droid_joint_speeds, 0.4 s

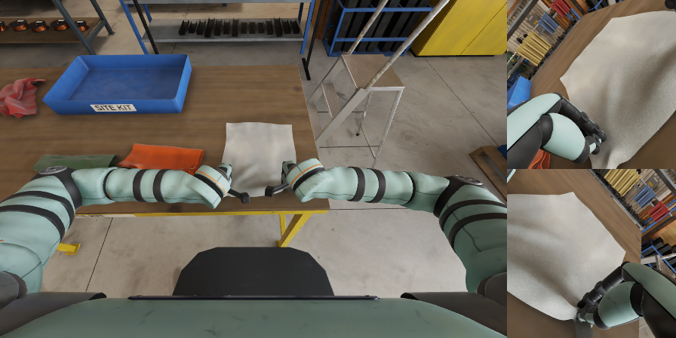R joints 45 43 -67 128 56 -112 123, 369 -96 28, -5 3 -100, 100 -1 -5, 0, tips 12 32 105, 18 40 105, 4 40 105. L joints 50 41 -75 126 53 -112 126, 368 80 17, -1 1 -100, -100 3 1, 0, tips 12 -39 101, 18 -39 104, 4 -33 102. Torso joints 302. Base. Head 0 55. Camera 99 0 556, 52 0 -86, 0 -100 0

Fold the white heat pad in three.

[0.03, 0.00, 0.05, 0.00, 0.12, -0.04, 0.03, 1.00, 0.000, 0.000, 0.000, 0.000, 0.000, 0.000, 0.000, 0.000, 0.000, 0.08, 0.05, 0.13, -0.03, 0.26, 0.07, -0.09, 1.00, -0.003, 0.009, 0.005, 0.003, -0.010, 0.005, -0.002, -0.012, 0.002, 0.000, 0.000, 0.000, 0.000, 0.00, 0.00]
